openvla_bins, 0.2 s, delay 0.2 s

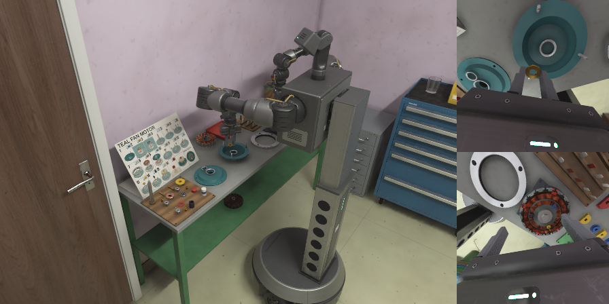R 309 -284 2136, 0 84 55, -18 -54 82, 110. L 11 -47 1935, 1 84 54, 96 -15 22, 29. Base. Camera 1121, 0 -84 -55

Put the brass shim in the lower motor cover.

128 128 128 128 128 128 255 132 138 144 128 128 128 57 128 128 128
